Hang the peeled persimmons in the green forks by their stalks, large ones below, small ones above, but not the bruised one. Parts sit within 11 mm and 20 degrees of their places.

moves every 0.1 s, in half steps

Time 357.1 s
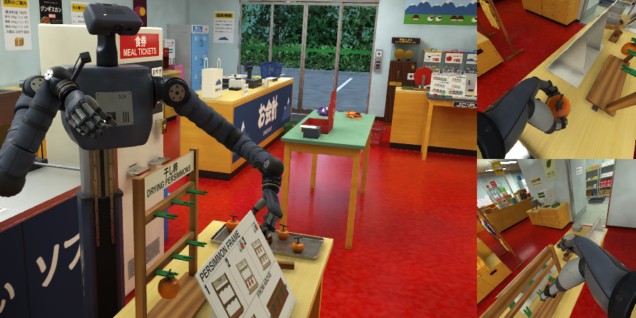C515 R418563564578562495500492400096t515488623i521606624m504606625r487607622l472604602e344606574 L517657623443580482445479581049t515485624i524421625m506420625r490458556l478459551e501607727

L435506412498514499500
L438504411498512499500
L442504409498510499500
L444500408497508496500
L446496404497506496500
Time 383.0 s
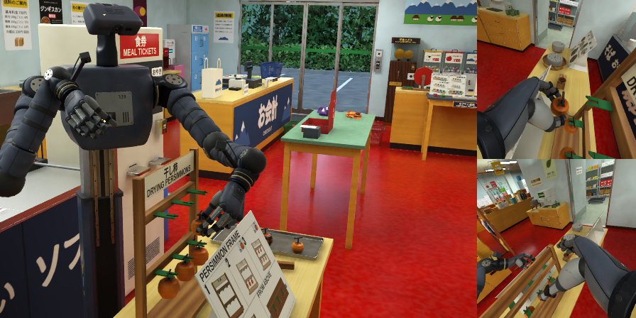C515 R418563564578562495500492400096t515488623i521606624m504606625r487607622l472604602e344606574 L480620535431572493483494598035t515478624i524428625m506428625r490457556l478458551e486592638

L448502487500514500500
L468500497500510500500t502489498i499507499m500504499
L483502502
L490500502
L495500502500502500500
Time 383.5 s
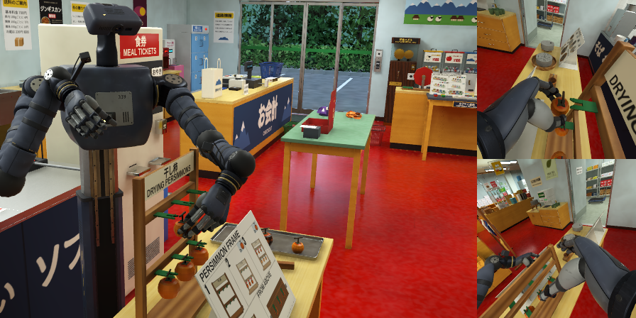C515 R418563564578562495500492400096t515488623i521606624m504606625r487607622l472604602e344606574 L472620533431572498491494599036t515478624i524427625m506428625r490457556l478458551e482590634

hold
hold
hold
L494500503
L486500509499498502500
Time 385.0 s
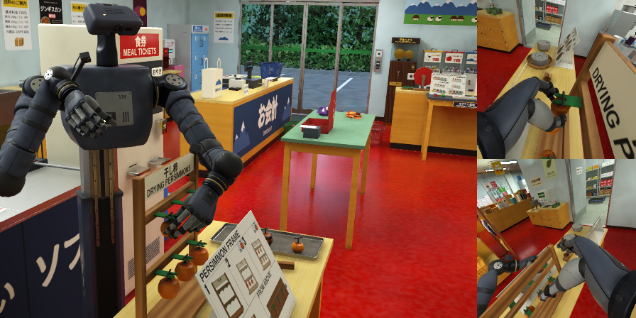C515 R418563564578562495500492400096t515488623i521606624m504606625r487607622l472604602e344606574 L463622536430572498492494600036t516479624i524427625m506428625r490457556l478458551e481599639

hold
hold
Lt500492499i499506499m500503500
Lt500497500i500502500m500501500
Lt500501500i500499500m500499500
Lt500502500i500498500m500498500
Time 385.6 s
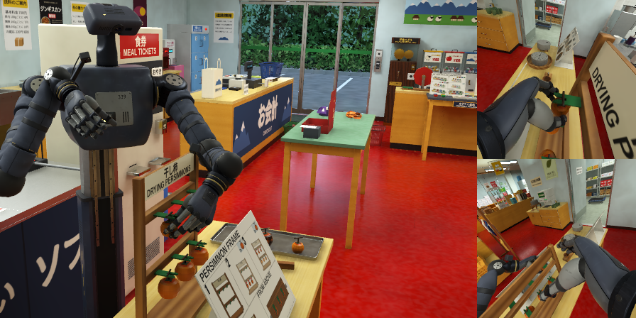C515 R418563564578562495500492400096t515488623i521606624m504606625r487607622l472604602e344606574 L463622537430572498492494600037t516479624i524427626m506428625r490457556l478458551e481599639

Lt500503500i500497500m500497500
Lt500504500i500496500m500496500
Lt500506500i500494500m500494500r500502504l501502502
Lm500495500l500501503
Lt499503500i499497500m500496500r500502507l501502506
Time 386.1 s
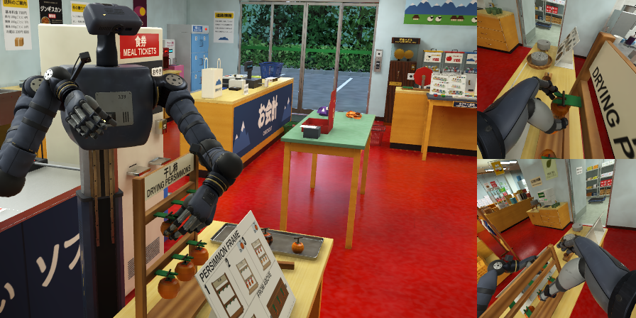C515 R418563564578562495500492400096t515488623i521606624m504606625r487607622l472604602e344606574 L463622537430572498492494600051t516486624i524419626m506420625r490459559l478459553e481599639

Lr500500504l500501504
L502498501r500500503
L514496503500498500500r500500502l500500502
L529494509500494500500r500500502
L545492517500492500500r500500502
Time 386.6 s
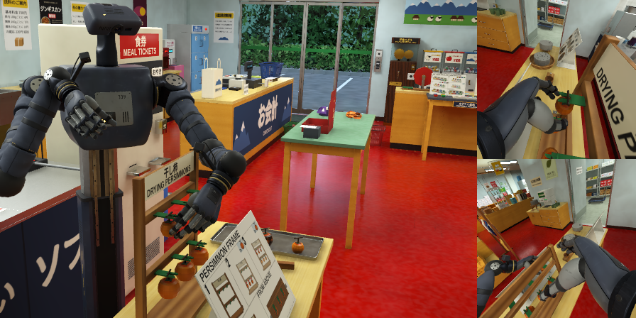C515 R418563564578562495500492400096t515488623i521606624m504606625r487607622l472604602e344606574 L466621537430572497490494599053t515487624i524419626m506419625r490459564l478460558e482599640

L556490527500490500500r500500502l500500502
L566486541500486500500
L572484560502480501500t500502500i500498500m500498500r500501501
L568482581502474501500
L560482592500468500500
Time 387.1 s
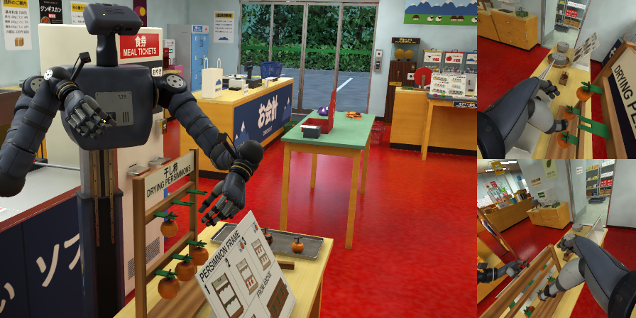C515 R418563564578562495500492400096t515488623i521606624m504606625r487607622l472604602e344606574 L485617552432572484471494596056t515488624i524417626m507418625r490460566l478460560e492606655

L549484596500466500500
L541486594502464501500
L531490588502462501500
L525494583502462501500
L520498578504462502500e507516587
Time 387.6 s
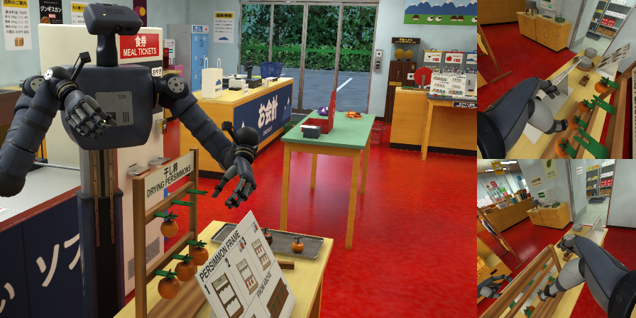C515 R418563564578562495500492400096t515488623i521606624m504606625r487607622l472604602e344606574 L495614575442572462440493580056t515489624i524417626m507417625r490460566l478460560e498615682

L518502575504462502500
L513506570503464499500
L510508568503464499500
L509512565502462501500
L508516563502462501500
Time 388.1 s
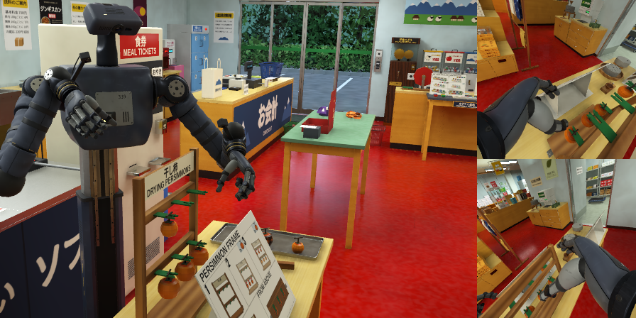C515 R418563564578562495500492400096t515488623i521606624m504606625r487607622l472604602e344606574 L498616593458573446416492554056t515489624i524417626m507417625r490460566l478460560e495619702

L509518561504462500500
L510522559504462500500
L509526557503460499500
L508530554503460499500
L509532552503462499500
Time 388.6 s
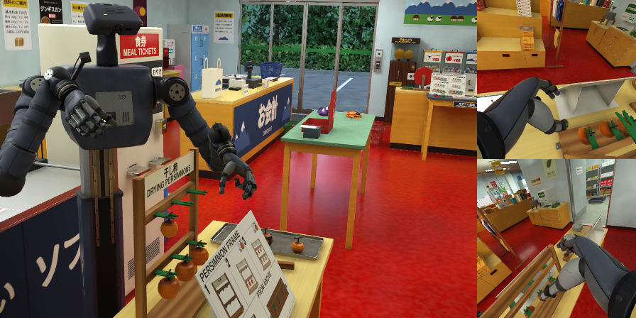C515 R418563564578562495500492400096t515488623i521606624m504606625r487607622l472604602e344606574 L501622608480574436403492522056t515489624i524417626m506417625r490460566l478460560e485625714

L510536550504462497500
L510538550504462497500
L508540549504462497500
L507542551504460497500e444518525
L504544554502460496500e443514527
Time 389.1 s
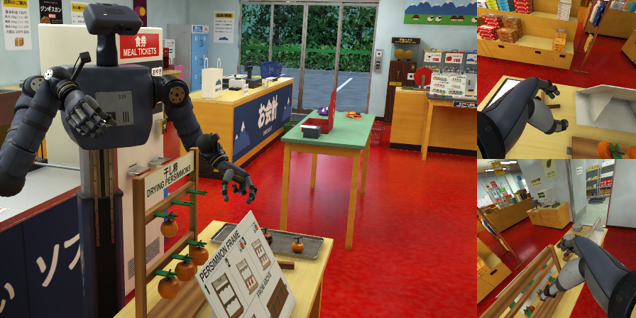C515 R418563564578562495500492400096t515488623i521606624m504606625r487607622l472604602e344606574 L505632622505576435401494486056t515489624i524417626m507417625r490460566l478460560e471630722

L502544557502462496500
L497544562500462496500
L494546567500462496500
L493546573500462496500e430498538
L492546579501460498500e434492540
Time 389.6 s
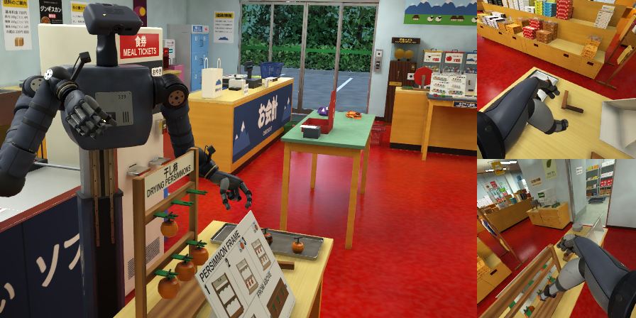C515 R418563564578562495500492400096t515488623i521606624m504606625r487607622l472604602e344606574 L505644640529575441412498453056t515489624i524417626m506417625r490460566l478460560e453632731

L490548585500460500500e433486542
L489550591499462502500e430482543
L488552593499462502500e431480541
L486556592499462502500e440476537
L485558589499462502500e461474536
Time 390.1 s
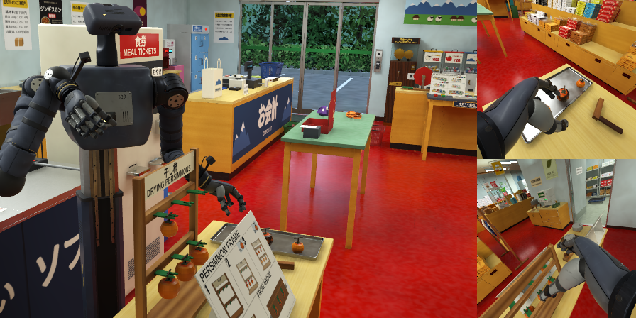C515 R418563564578562495500492400096t515488623i521606624m504606625r487607622l472604602e344606574 L502658665547575453433496426056t515489624i524417626m507417625r490460566l478460560e436626743

L484554582499466502500e477476531
L486548570499470502500e477482522
L490536549501478503500
L494522529501488503500
L497510514500494500500e500496504
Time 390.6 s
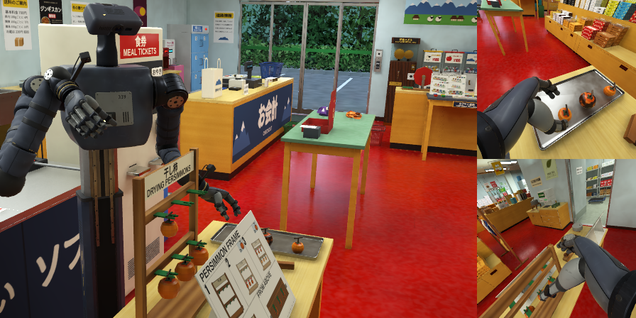C515 R418563564578562495500492400096t515488623i521606624m504606625r487607622l472604602e344606574 L500667679554575463449494414056t515489624i524417626m507417625r490460566l478460560e430622748

L498506508500496500500e511496506
Le510498503
L501502503
hold
hold
hold
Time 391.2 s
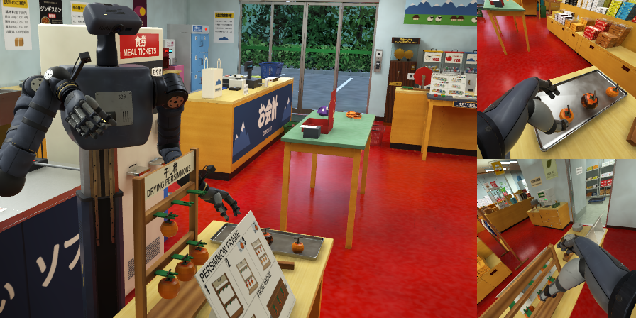C515 R418563564578562495500492400096t515488623i521606624m504606625r487607622l472604602e344606574 L500668680555575464451494413056t515489624i524417626m507417625r490460566l478460560e431621749

L505510496
L512522490
L521534486498498499500
L524542483
L520542483e517518480
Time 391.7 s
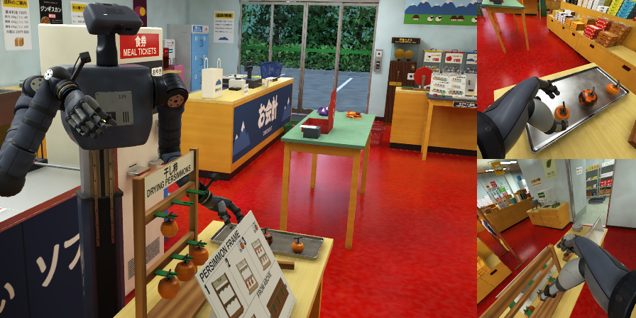C515 R418563564578562495500492400096t515488623i521606624m504606625r487607622l472604602e344606574 L503675677556575464451494413056t515489624i524417626m507417625r490460566l478460560e433625744

L514540490e517514484
L510540494e510510485
L507538495498500499500t500495500i500504500m500504500e506508485
L505534496t500488500i500512500m500512500e504508488
L504526497t500488500m500512500e505506491
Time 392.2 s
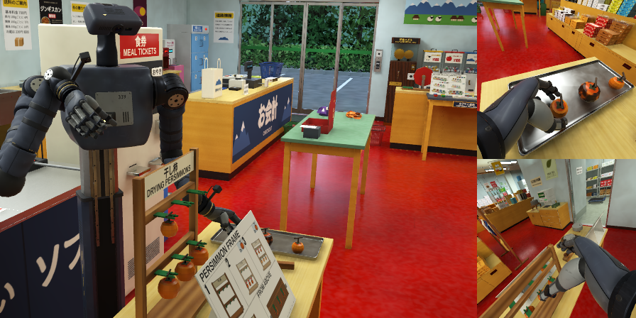C515 R418563564578562495500492400096t515488623i521606624m504606625r487607622l472604602e344606574 L506685675556574463451494413048t515485625i524421626m506421625r490460566l478460560e436627741

L501514498t500493500m500508500
L500506500t500496499i500501499m500501499
Lt501489498i499503499m500503499r500500497l501500498
L500502500502500501500t501483496i499506498m499506497
Lr500500497l501499497
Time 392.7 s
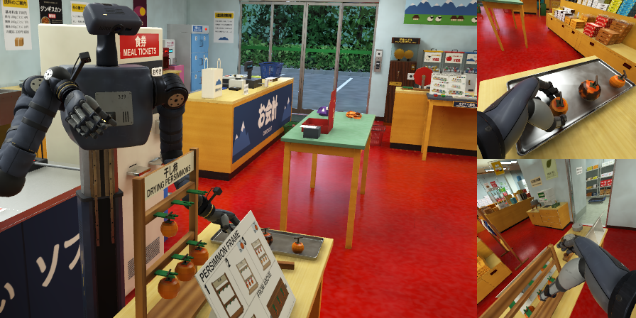C515 R418563564578562495500492400096t515488623i521606624m504606625r487607622l472604602e344606574 L507687675556574463451494413037t516479624i524427625m506426625r490460564l479460558e436628740

Lt500484497i499509499m500509498r500500497
L499498502r500500497l501500498
L499484502l500500498
R500500500 L500466500t500484496r500500497l500500498
L501440498
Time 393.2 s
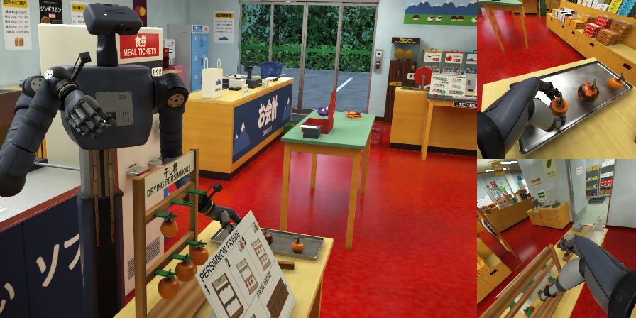C515 R418563564578562495500492400096t515488623i521606624m504606625r487607622l472604602e344606574 L506682675556575464451494413036t515479624i523428626m507427625r490460560l479460554e436627741

L501420498r500499497l500499498e503490515
L499408488500506500500e511490517
L499406472500514500500e519494512
L497422453498524499500r500499499l500499498e527500505
L494444438498534499500e536502501
